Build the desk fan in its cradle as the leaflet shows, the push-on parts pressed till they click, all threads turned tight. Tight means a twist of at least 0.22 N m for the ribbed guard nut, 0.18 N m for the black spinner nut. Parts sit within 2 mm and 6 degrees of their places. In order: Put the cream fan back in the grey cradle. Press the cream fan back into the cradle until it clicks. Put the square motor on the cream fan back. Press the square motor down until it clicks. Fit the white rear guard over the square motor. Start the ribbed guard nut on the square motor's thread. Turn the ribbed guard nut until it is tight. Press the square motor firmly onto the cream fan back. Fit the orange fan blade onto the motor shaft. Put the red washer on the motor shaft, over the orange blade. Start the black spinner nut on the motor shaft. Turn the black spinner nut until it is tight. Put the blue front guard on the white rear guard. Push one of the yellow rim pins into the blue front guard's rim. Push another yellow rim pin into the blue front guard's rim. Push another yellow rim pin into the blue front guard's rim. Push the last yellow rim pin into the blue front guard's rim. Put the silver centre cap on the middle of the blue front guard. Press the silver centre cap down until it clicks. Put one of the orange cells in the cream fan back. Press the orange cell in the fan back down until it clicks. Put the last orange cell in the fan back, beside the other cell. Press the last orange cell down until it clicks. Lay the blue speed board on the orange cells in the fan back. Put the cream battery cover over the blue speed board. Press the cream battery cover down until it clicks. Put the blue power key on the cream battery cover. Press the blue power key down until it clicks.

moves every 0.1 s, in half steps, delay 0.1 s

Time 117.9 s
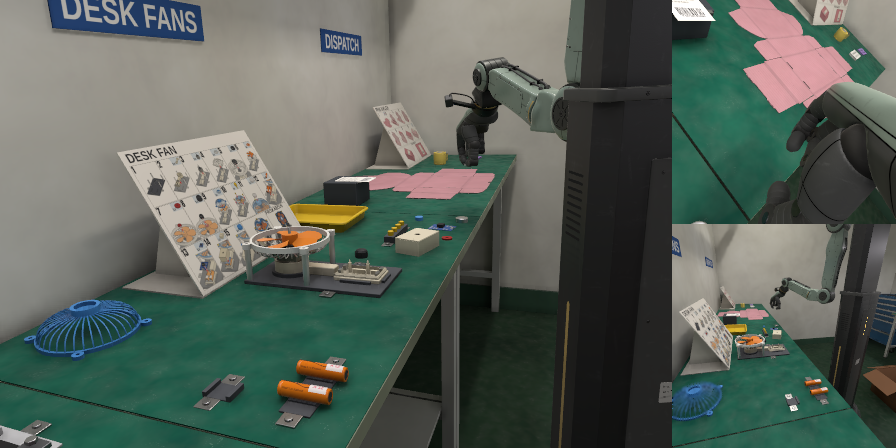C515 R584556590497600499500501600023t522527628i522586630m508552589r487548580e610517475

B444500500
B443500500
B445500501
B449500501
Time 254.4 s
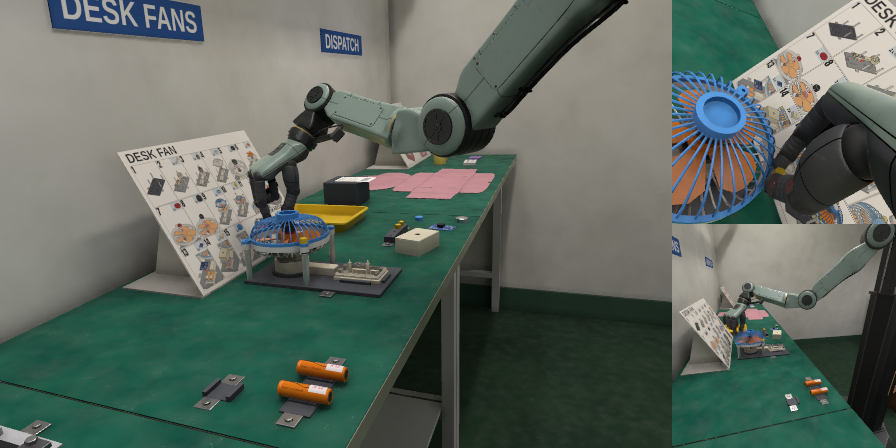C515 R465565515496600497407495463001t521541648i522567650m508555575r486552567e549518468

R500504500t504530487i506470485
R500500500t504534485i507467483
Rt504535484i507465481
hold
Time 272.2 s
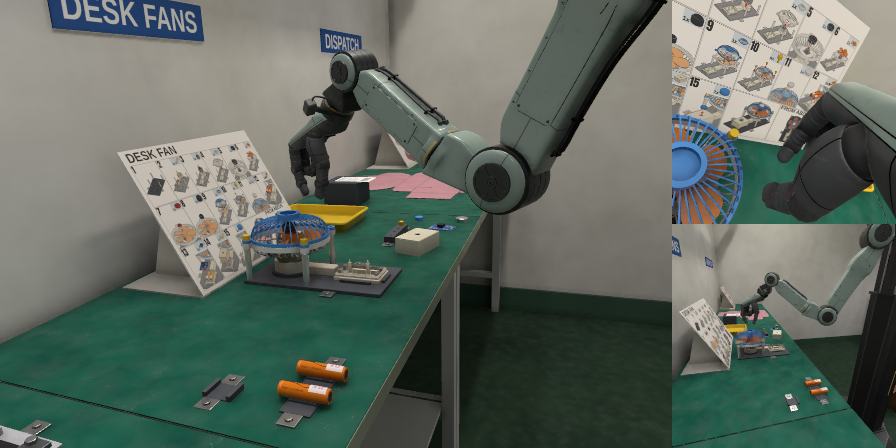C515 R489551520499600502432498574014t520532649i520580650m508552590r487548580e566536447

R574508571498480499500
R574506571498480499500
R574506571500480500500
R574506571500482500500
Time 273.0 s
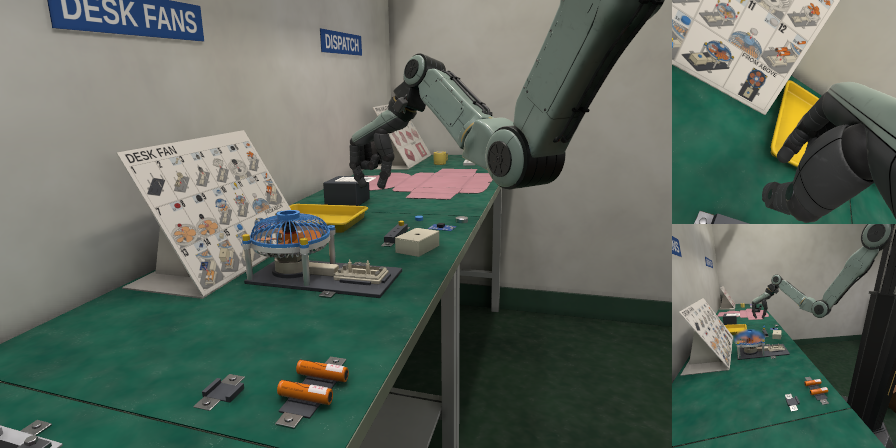C515 R522554552499600500413499549014t520532649i520580650m508552590r487548580e578529468

R568526562501482498500
R555544552500486500500
R532552531500492500500
R514548511
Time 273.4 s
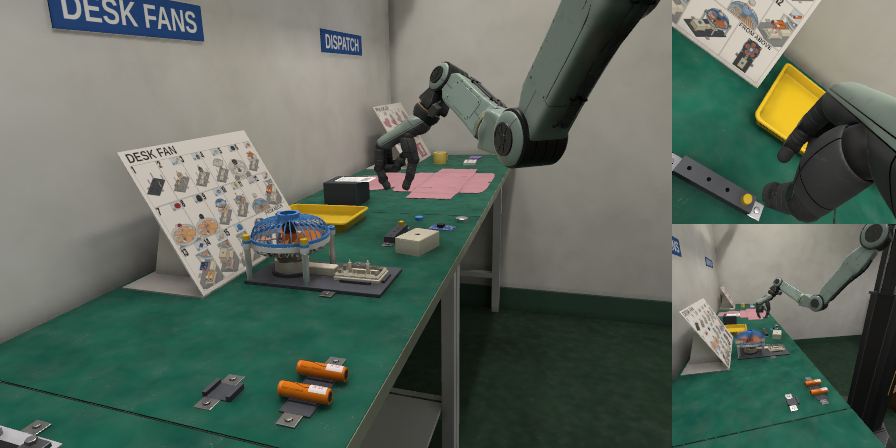C515 R536563565499600499407500537014t520532649i520580650m508552590r487548580e583524476

R503530502
hold
hold
hold
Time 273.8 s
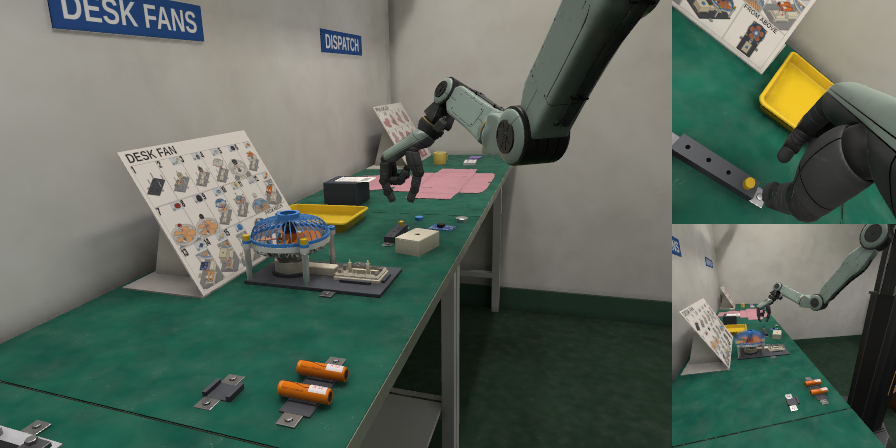C515 R537566565500600500407500537014t520532649i520580650m508552590r487548580e583525476

R499522495
R497546489
R497556486500498500500
R496554491
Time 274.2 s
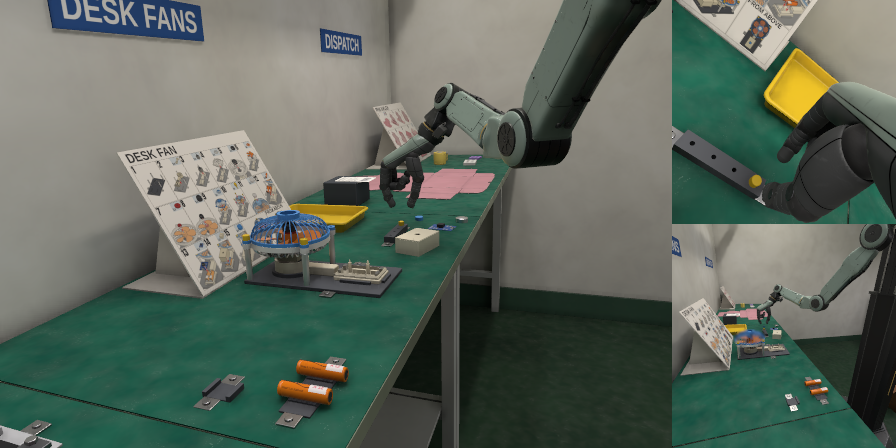C515 R536573564500600500407500537014t520532649i520580650m508552590r487548580e583526473

R498542496
R501530498
R501514498
R501504498
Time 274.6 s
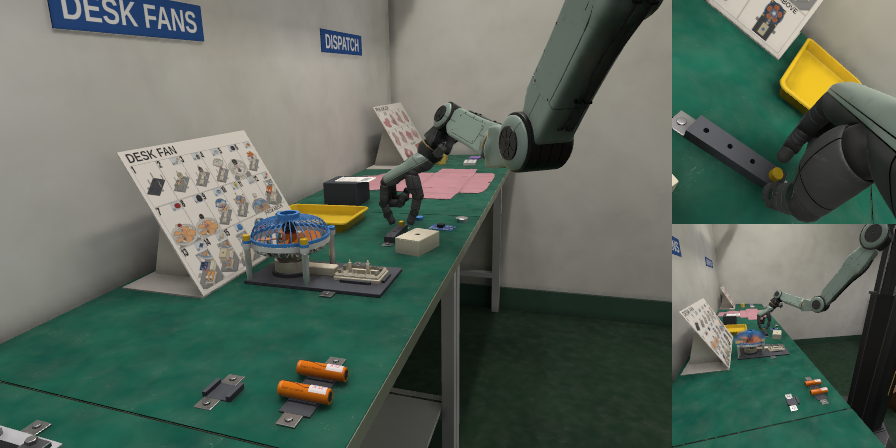C515 R536581563500600500407500537014t520532649i520580650m508552590r487548580e583527472

hold
R500500500
Rt500502500i501497500
Rt500506500i501494500
Ri501494500
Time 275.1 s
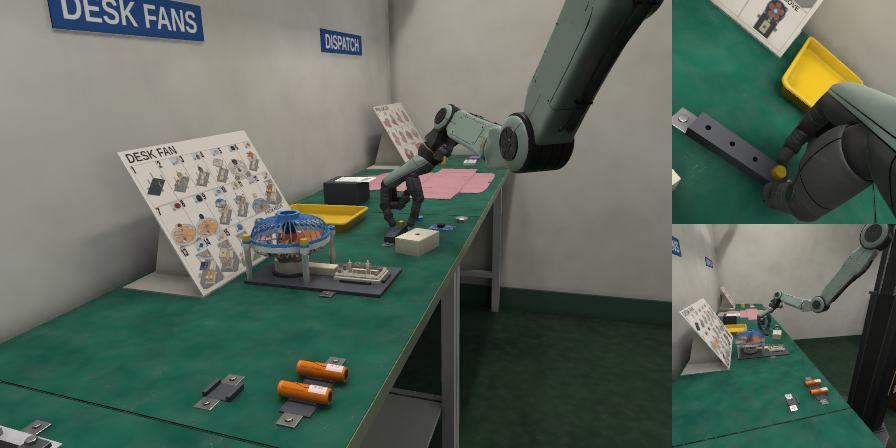C515 R536581563500600500407500537009t520536649i521576651m508552590r487548580e583527472

Rt500505500i501494500
Rt500504500i500499500
Rt500505500
Rt500504499i501492498m500500499r500500499
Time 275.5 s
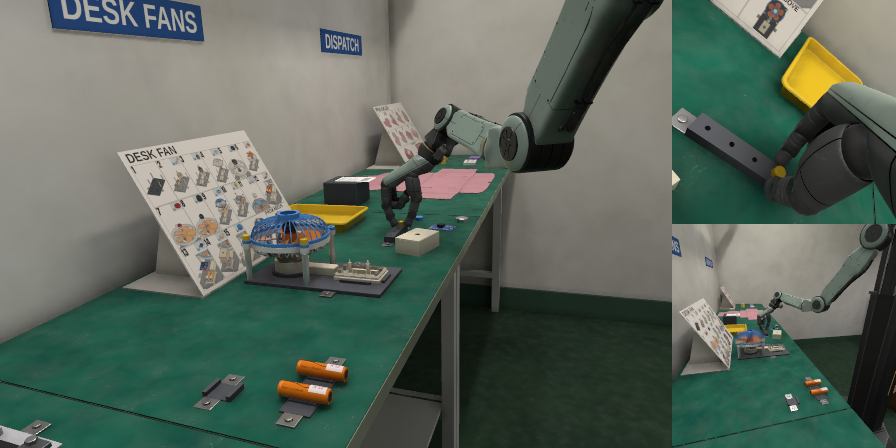C515 R536581563500600500407500537005t520539649i521575651m508552590r487548580e583527472

Rt500505498i501490497m500500497r500500497
Rt500506498i501490498
Rt500506498m500500497r500500497
Rt501507498i501493498m500500497r500501497
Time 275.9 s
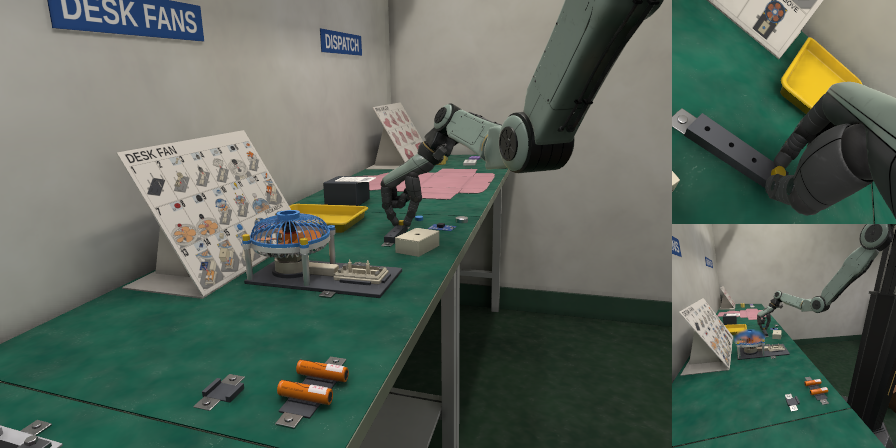C515 R536581563500600500407500537001t519541648i521570650m508552587r487548577e583527472

Rt501508498i501491498m500500497
Rt501509498i502490497m500500497r500501497
R501500498t501510497i502489496
R501488498t501512497i502488496m500501498r500500498
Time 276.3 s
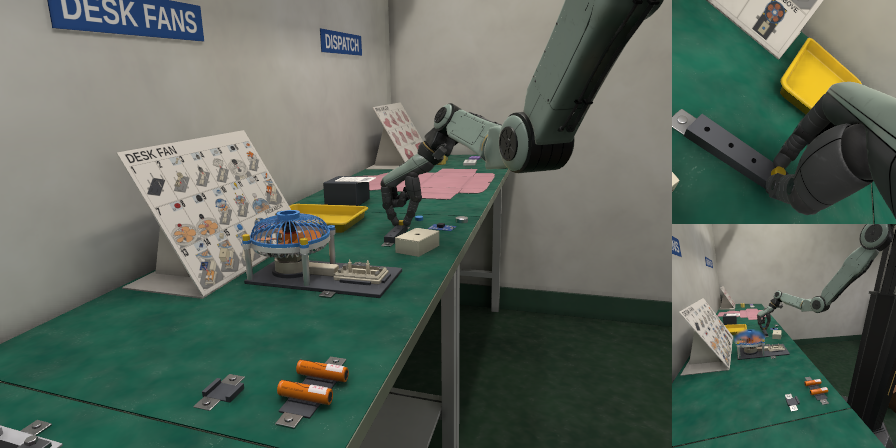C515 R536581563500600500407500537000t519542648i522569650m508552583r487550573e583527472

R501472498t502513496i502487496m500501498
R498458496500502500500t502514496i502486496m500500497r500501498
R489452487500506500500t502510497i501490497m500500496r500501497
R472458462500514500500t502511497i501489496r500501497
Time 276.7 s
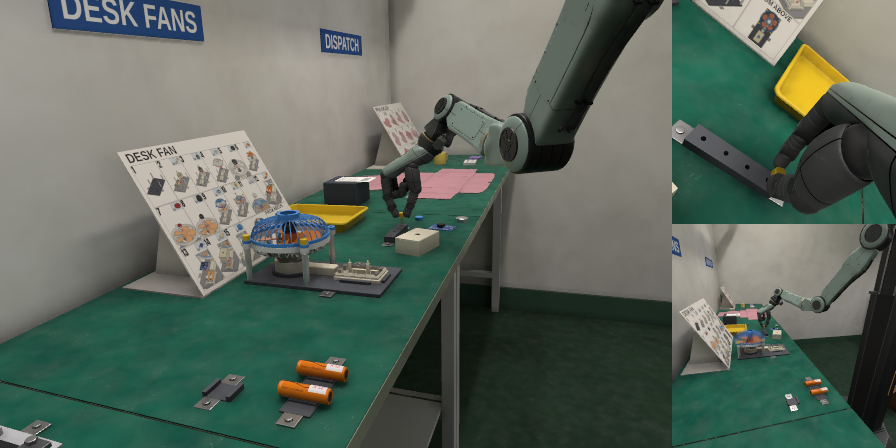C515 R535573562500600500408499539000t519542648i522569650m508553580r487551571e583528471

R455466440500522500500t502512497i502488496m500501497r500501497
R445472425500530500500t503515496i503485495
R440472417501532503500t503517494i503484494
R440472414501532503500t503519493i503481492m500500499r500500499
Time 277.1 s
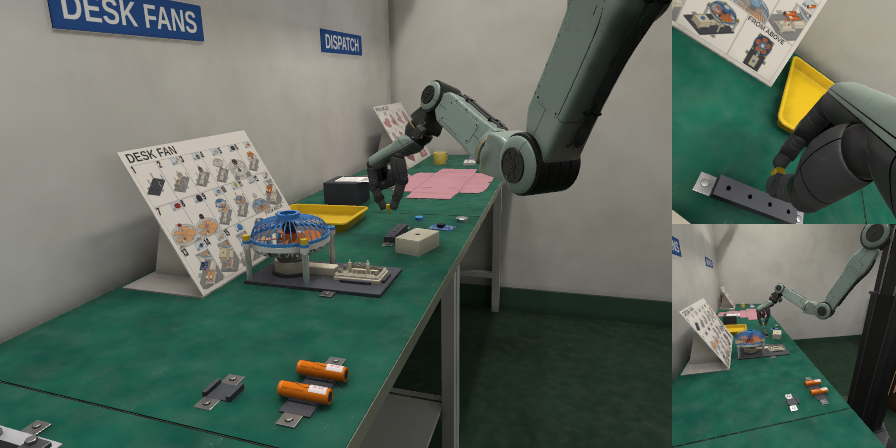C515 R524566546499600501418498557000t519542649i522569650m508554577r487551568e580536456

R440472414500532500500t503521492i503479491
R440474414500532500500
R439474416501532503500t504522492i504479491
R439472416501532503500
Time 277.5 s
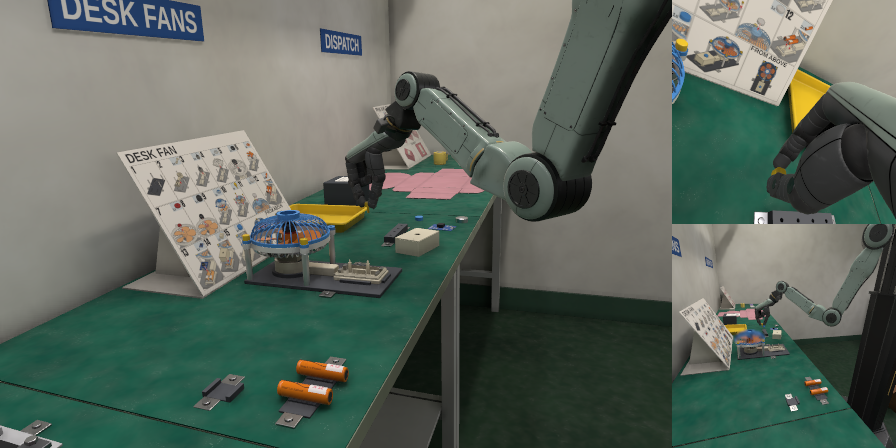C515 R511560527498600503435497576000t519542648i522568650m508554576r487551567e577541441

R440472414500532500500
R442476415500532500500
R441478420502532501500
R455500440500524500500
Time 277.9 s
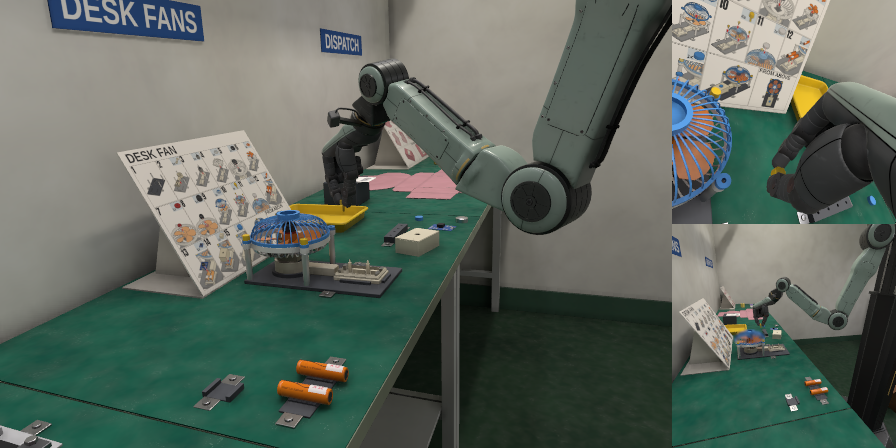C515 R498554509498600505456495590000t519542648i523568650m508554576r487551567e573542433

R473526463500512500500
R489528484
R498512496497500501500t505521493i502480492
Rt505519494i501483493
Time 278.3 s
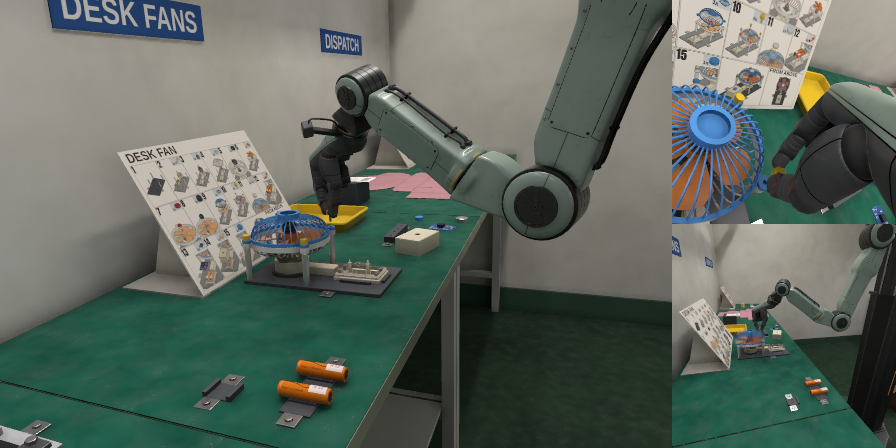C515 R494558504498600504461495592000t519542648i523568650m508554576r487551567e572542430

R502500501500500500500t505512496i500489496m500500499r500501499
R500500500t504510497i501491497
hold
R500506500
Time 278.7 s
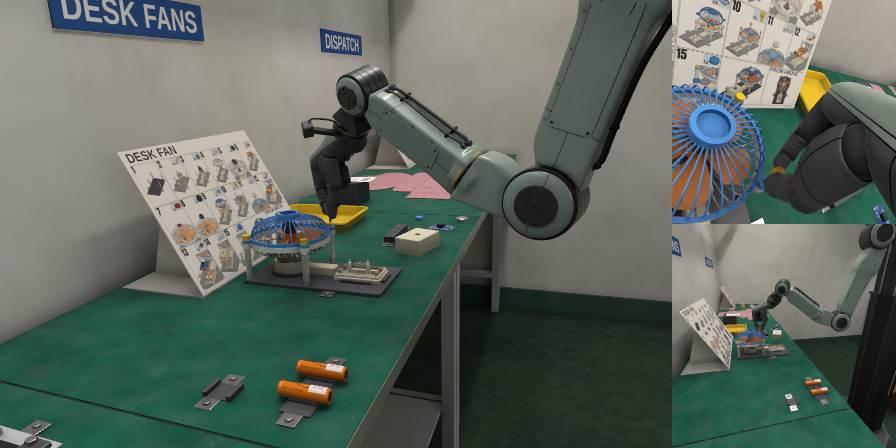C515 R494558504498600504461495592001t521542649i522569650m508554575r487552567e572542430

R498512499
R498514499500502500500
R498512499
R500508500
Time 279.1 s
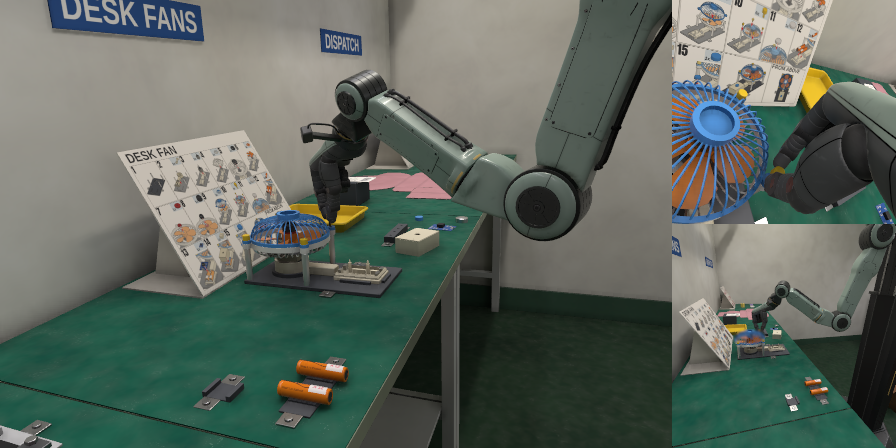C515 R494561504498600504462495592001t522542648i522569650m508554575r487552566e573543430

hold
hold
Rt500510497r500499501
R500502500
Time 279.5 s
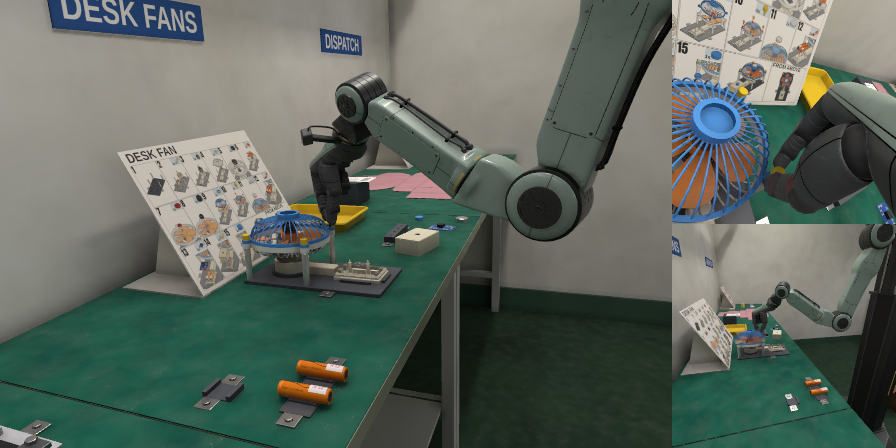C515 R494561504498600504462495592001t521542648i522569650m508554575r487552567e573543430

R500506500
R500510500
hold
Rt502513496i502487496
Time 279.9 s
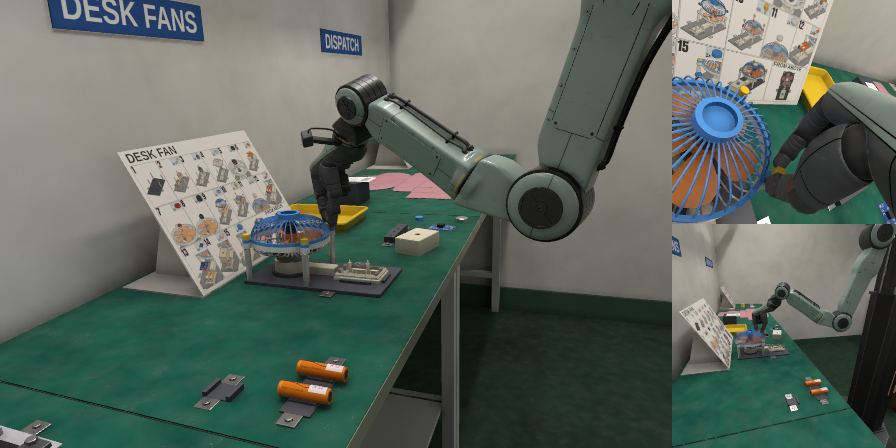C515 R494562504498600505462495592000t520542648i522569650m508554575r487551567e574543429

Rt502515495i502485494
Rt503517494i503482493
Rt503521493i504479492
R500502500t503522492i504478491
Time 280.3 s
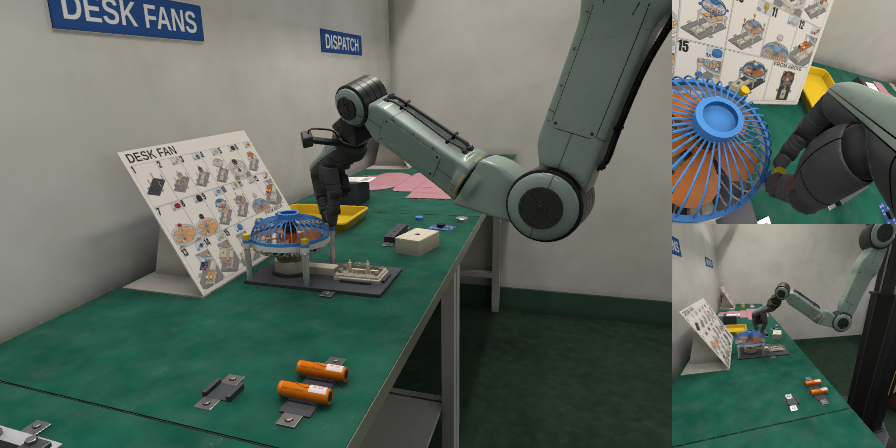C515 R494562504498600504462495592000t520543648i524568650m508554575r487551567e574543429

R497500501
R498500499t503517494i501482493
R499500497t503511497i500489496
R501500498t503509498i501490497
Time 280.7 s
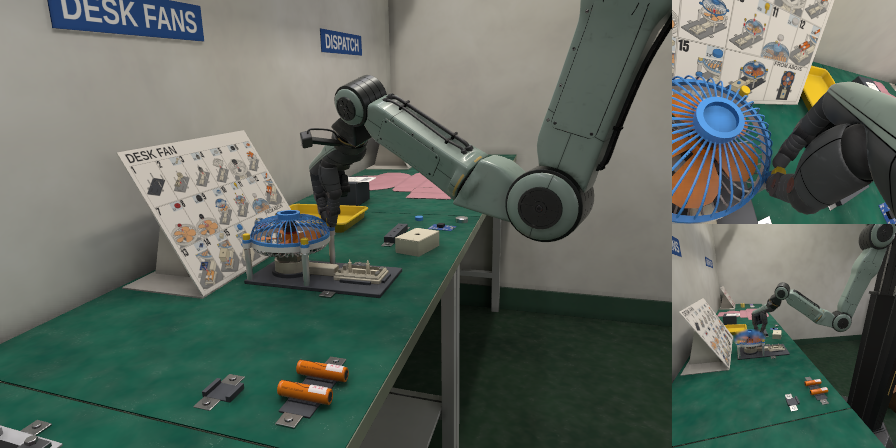C515 R494562504498600504462495592000t520542648i522568650m508554575r487551567e574543429

R503500499
hold
R502500501t502510497
R502500504
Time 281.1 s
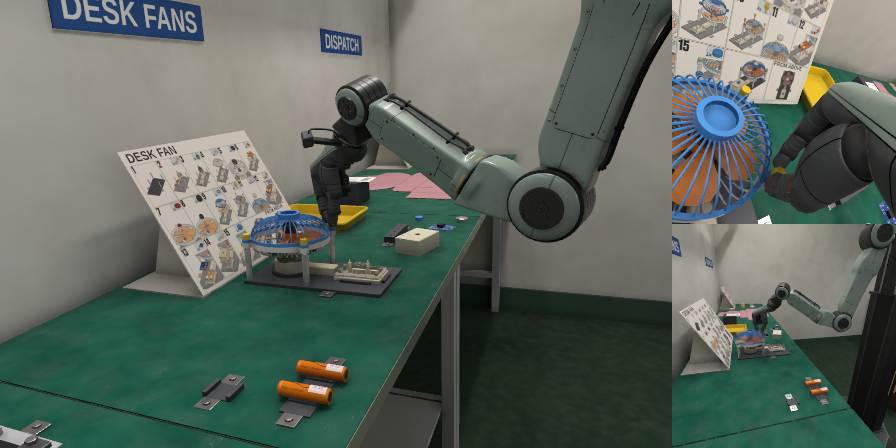C515 R494562504498600504462495592001t521542649i522569650m508554575r487551567e574543429

hold
R499500502
R497500501
R496500500
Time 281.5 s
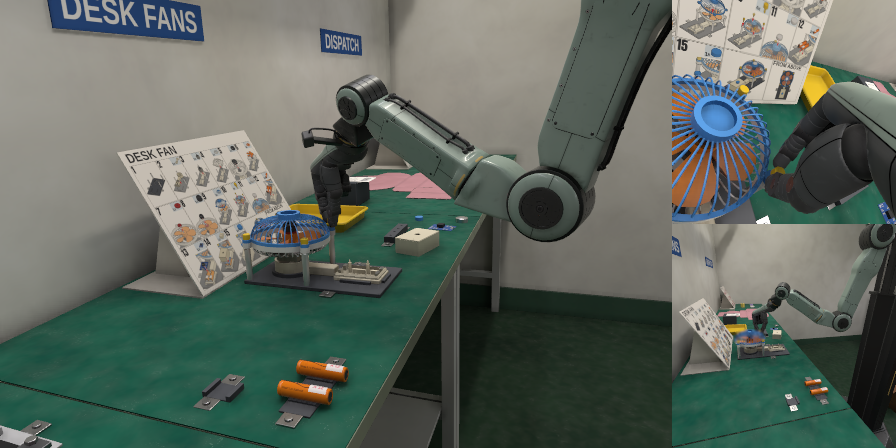C515 R494562504498600504462495592001t521542649i522569650m508554575r487551567e574543429

hold
R501500498
hold
hold
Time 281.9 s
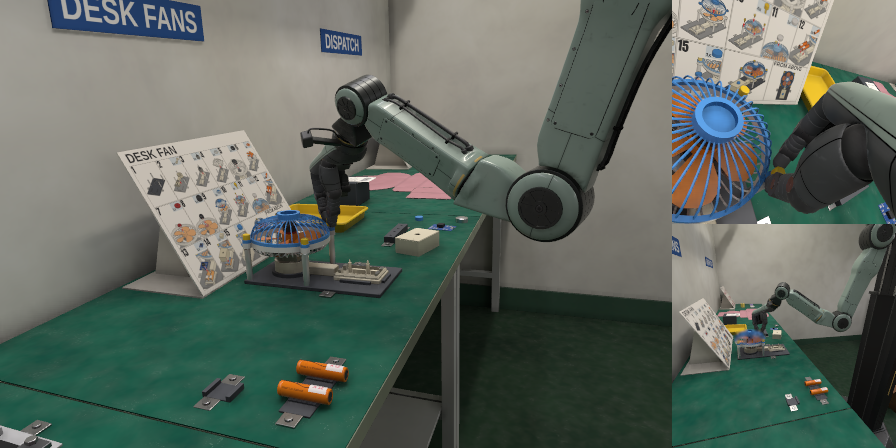C515 R494562504498600504462495592000t521542649i522569650m508554575r487551567e574543429

hold
R500504500
R500506500501500498500
hold
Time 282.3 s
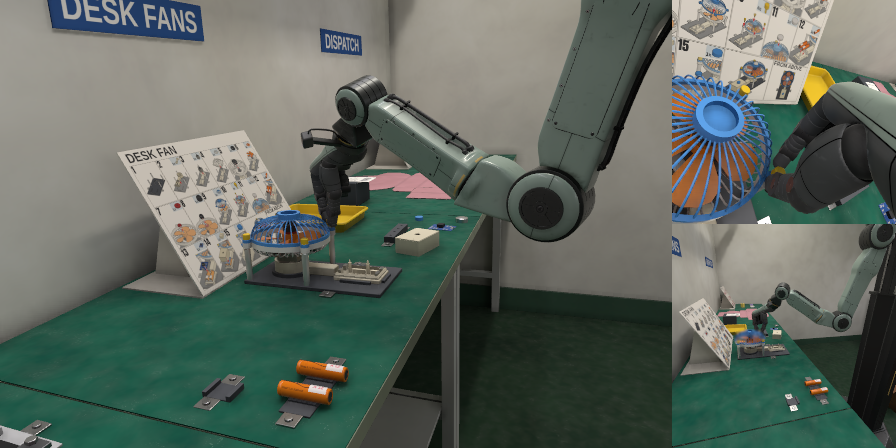C515 R494563504499600505462495592000t521542649i522569650m508554575r487551567e574543429

hold
Rt502514496i502485495m500500501
R500502500t503522492i504478491r500500501
R500506500t504529488i505471486
R500510500t504532486i504468484
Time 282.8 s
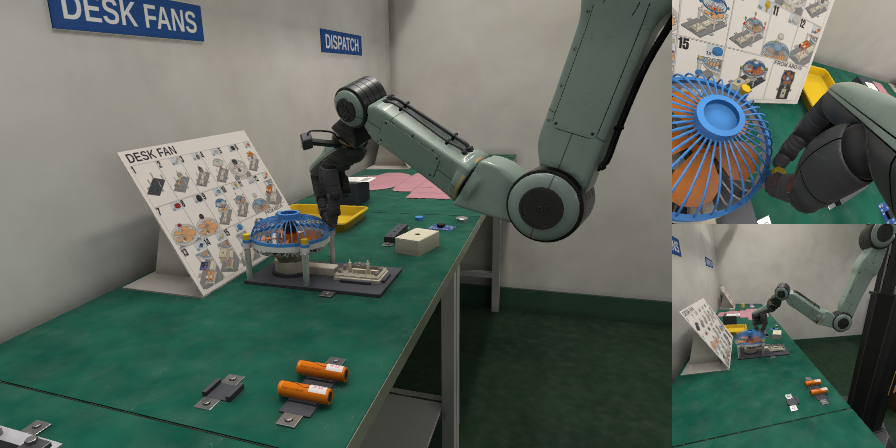C515 R494563504499600505462495592000t521543648i525568650m508554576r487551568e574543429

R500514500t506535484i504465481r500500499
R500516500
R500518500
R502520501
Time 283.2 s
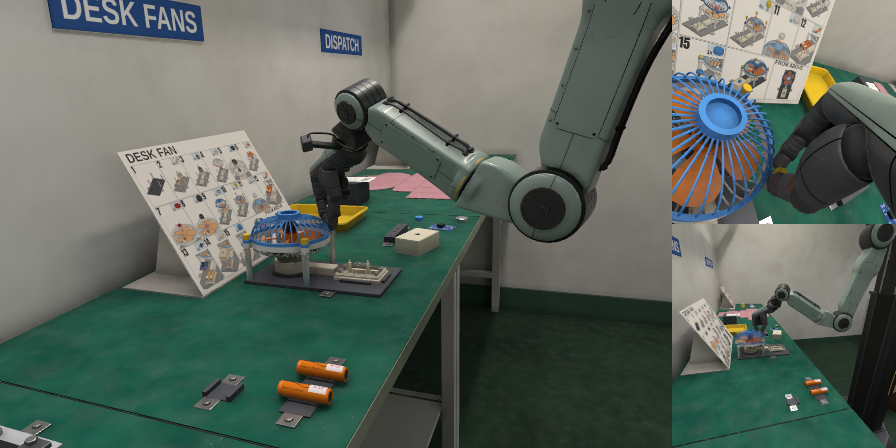C515 R494564504499600505462495592000t519543648i522567650m508554576r487551567e574543429

hold
hold
R500510500
R502506501
R502504501
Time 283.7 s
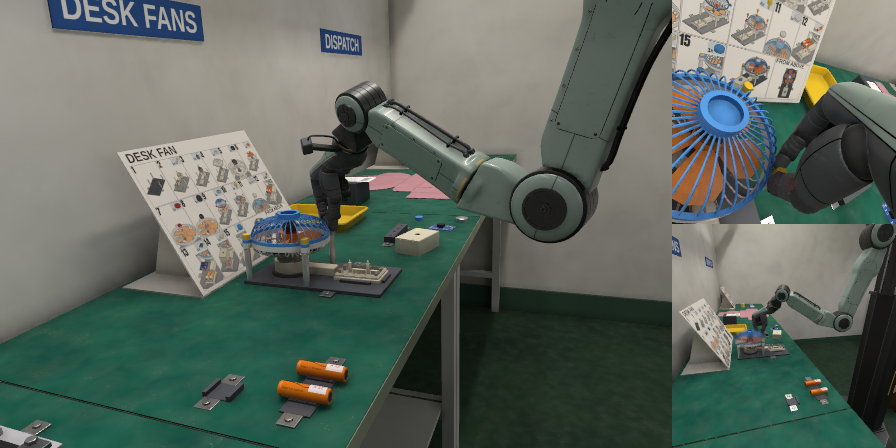C515 R494565504499600505462495592000t519543648i522567650m508554576r487551567e574543429

R500502500
hold
hold
R501502498t507529488i505473487m500501499r500501499
R502502497t508530487i506471486r500501500
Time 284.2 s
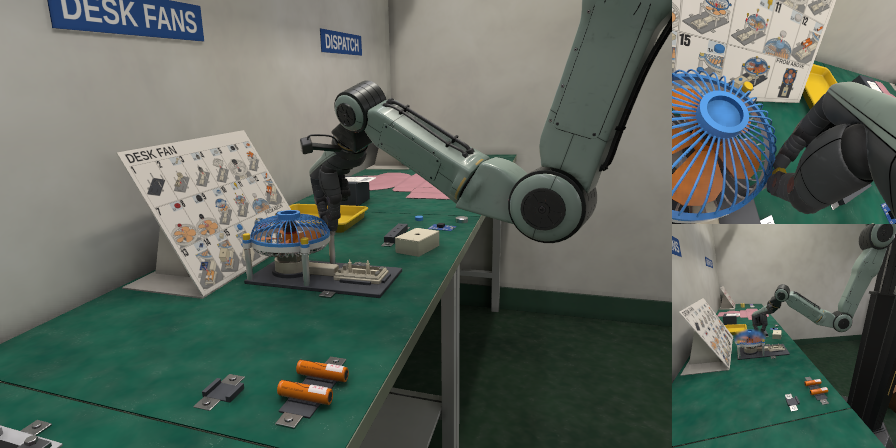C515 R494564504499600505462495592000t519543648i522567650m508554576r487551567e574543429

Rt508534485i506468484
Rt508535483i507466482
Rm500499500
hold
Rt507535484
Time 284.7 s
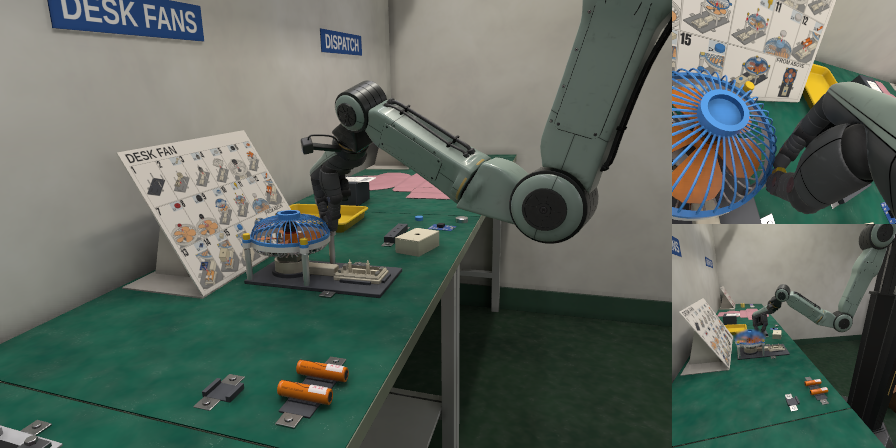C515 R494564503499600505462495592000t520543648i522568650m508554575r487552567e574543429

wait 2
R500504500
R500508500
R500510500
R500512500
hold
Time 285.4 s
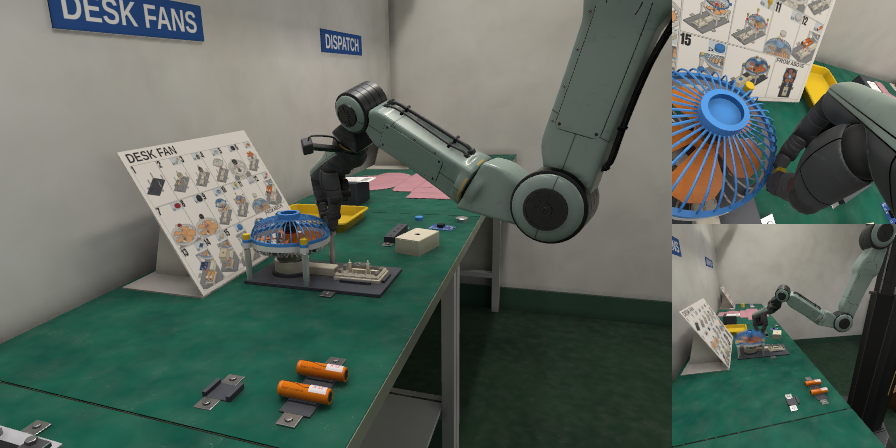C515 R494565503499600505462495592000t520543648i522568650m508554575r487552567e575543428

hold
R500508500
R500504500
R500502500
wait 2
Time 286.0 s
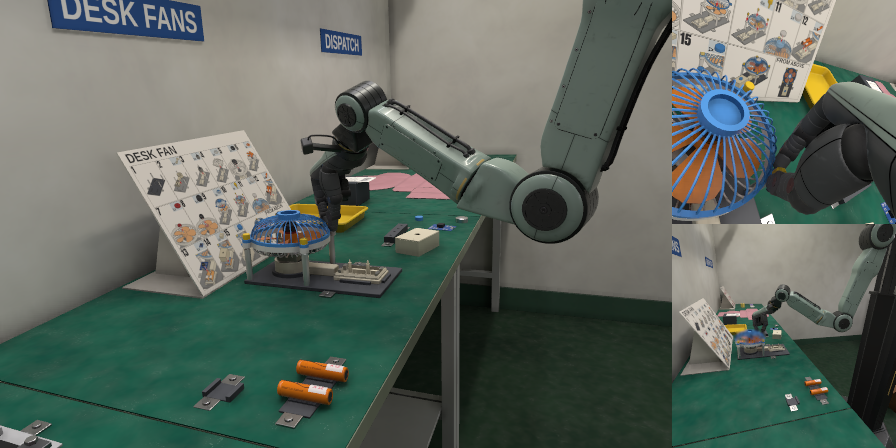C515 R494564503499600505462495592000t520543648i522568650m508554575r487552567e574543429

Rt504518494i503482493
Rt499500500i500499500
Rt500499500i500501500
hold
Rt501500499i500500499
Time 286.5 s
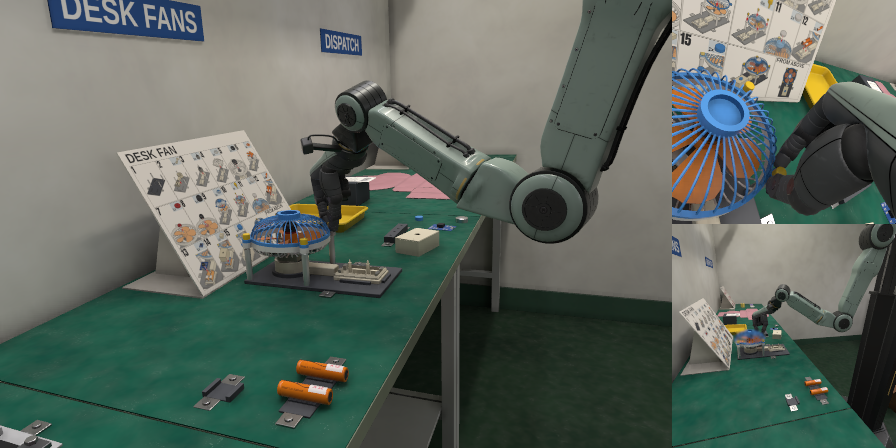C515 R494565503499600505462495592003t519540648i522570650m508554575r487552567e574543429

Rt501500500i500501500
Rt500496500i499505500m500500501r500500501
Rt500491500i498510500m500500502r500498505
R499500502t500491500i498512499m500499508r500496508
Rt500495501i499507500m500497508r500497508
Ri500501500m499499508r500499506
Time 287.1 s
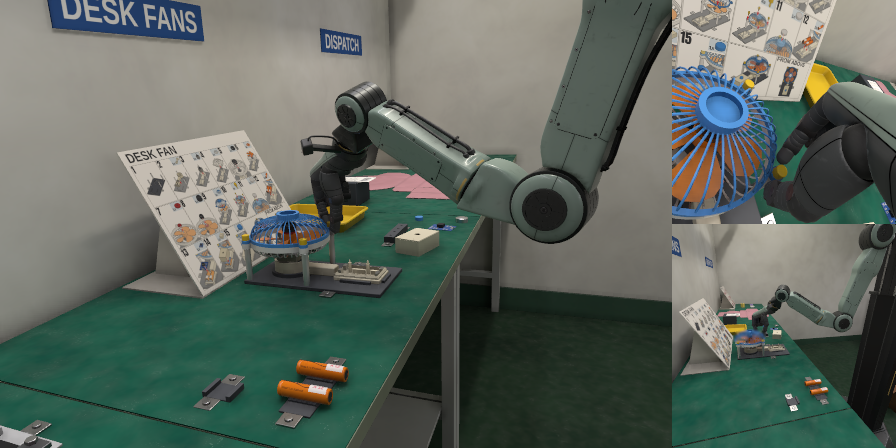C515 R494565504499600505462495592016t519531648i520582649m508552582r487549575e574543429

Rm499501505r500500504
Rt500501500m500502504r500500503
Rm500500503
Rm500500502
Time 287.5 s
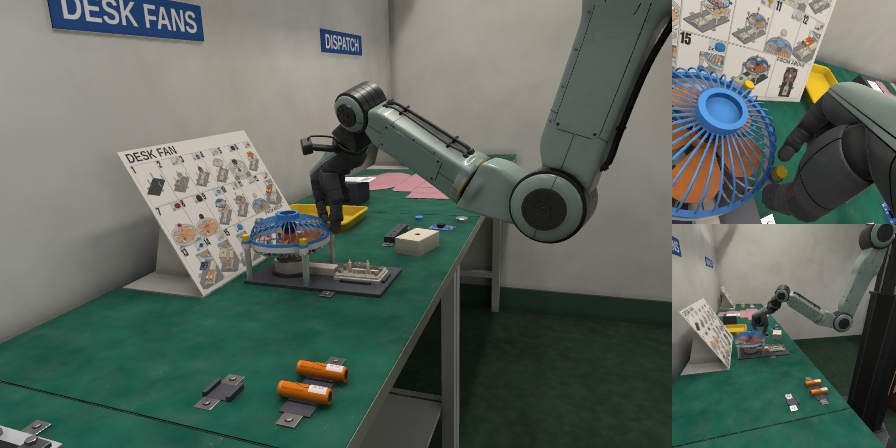C515 R494565504499600505462495592016t519532649i520581650m508553587r487549579e574543429

Rm500500502
R500492500
R501478498
R500470500
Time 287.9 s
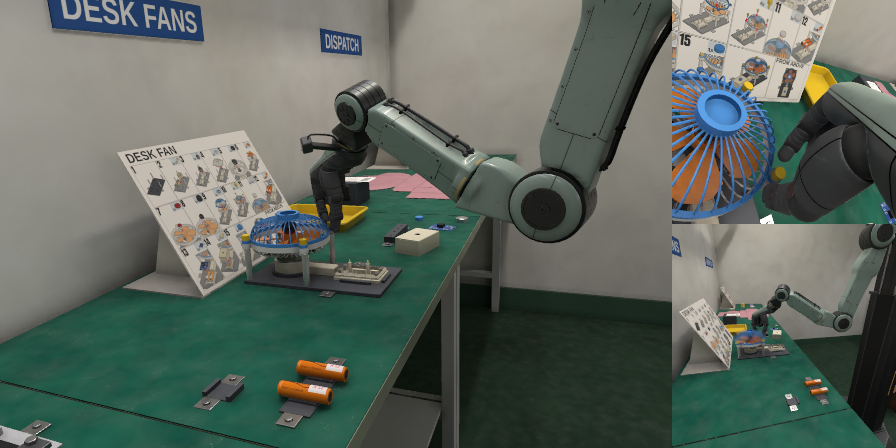C515 R494562503499600505462495592016t519532649i520580650m508553590r487549580e574543429

R500470500
R500480500
R500490500
R500498500
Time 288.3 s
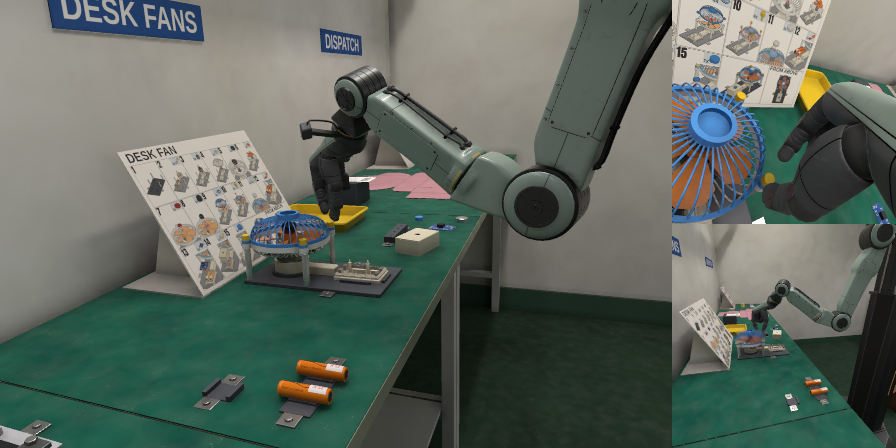C515 R494558503499600505462495592016t519532649i520580650m508553590r487549580e572542430

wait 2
Rt500499500i499502501
Rt500490502i499513503
Rt500474502i499525502
Rt501466500i500535498
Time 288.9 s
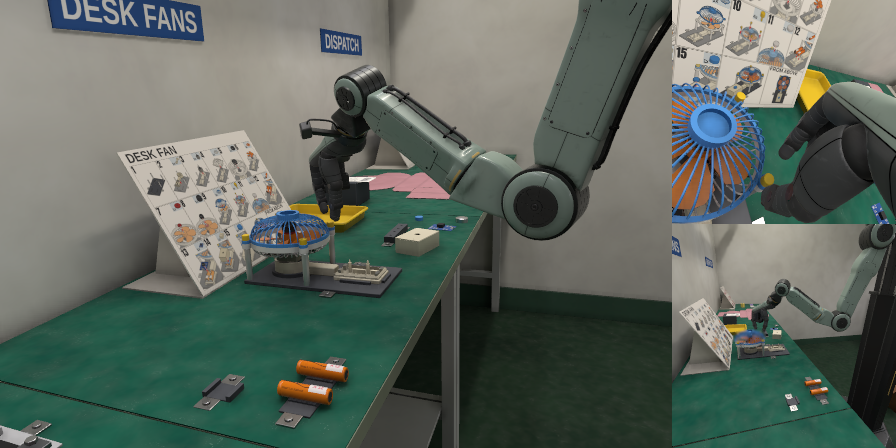C515 R494558503499600505462495592043t519514651i519600653m508553590r487549580e572542430

Rt500467497i500529496
Rt500479496i500518496
hold
Rt500497499
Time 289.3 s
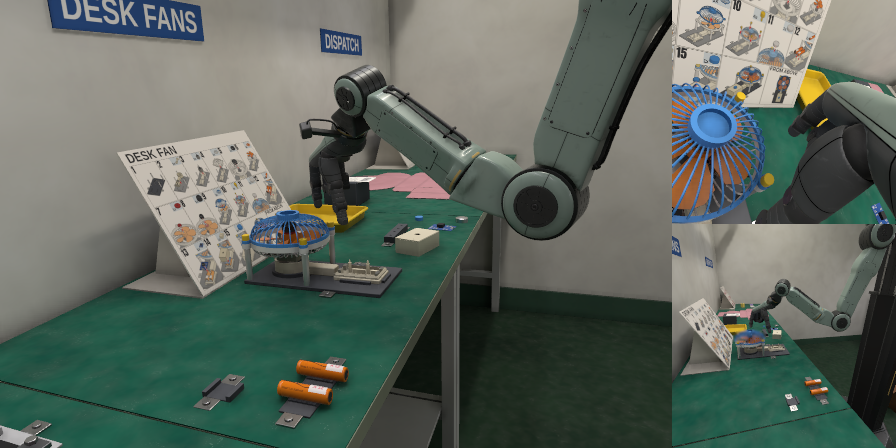C515 R494558503499600505462495592081t520488648i519624648m508553590r487549580e572542430

hold
hold
R512482512500498500500t500508501i500490502
R528470527500496500500t500512501i500487502
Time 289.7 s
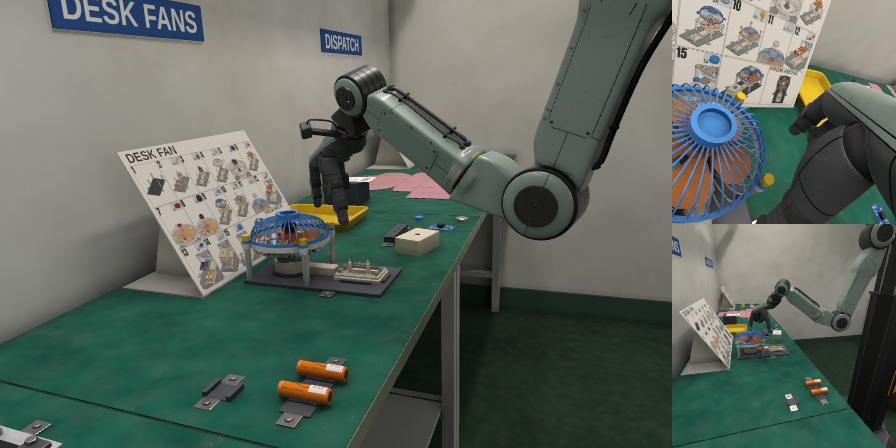C515 R496556505499600505461495592075t520492648i519619649m508553590r487549580e572542431

R549484546500492500500t500513501i500486501
R566504561498488499500t500511500i500489500
R573512565498486499500t500511500i500489499
R574514566500488500500t500510499i500489493
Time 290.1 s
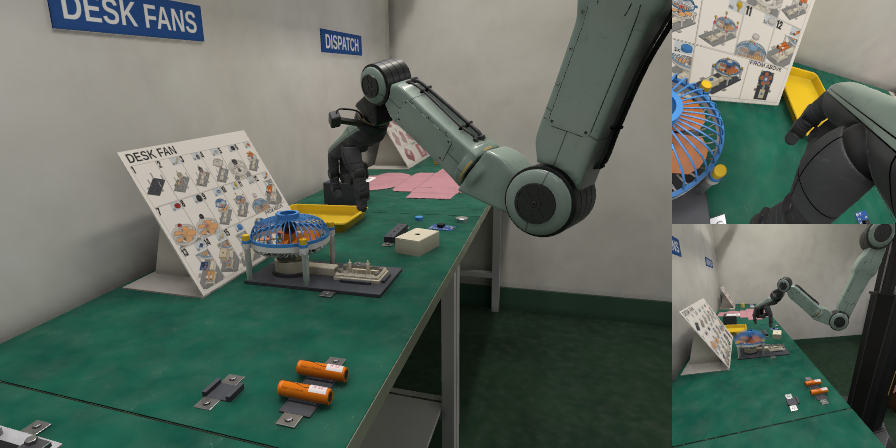C515 R510556518499600504453496588051t520507649i519602649m508553590r487549580e577543434

R572514567500488500500t500510493i501490488
R572514567498486499500t501511485i502491484
R573514568500486500500t502510482i501497492
R573514568500488500500t501504489i501497493
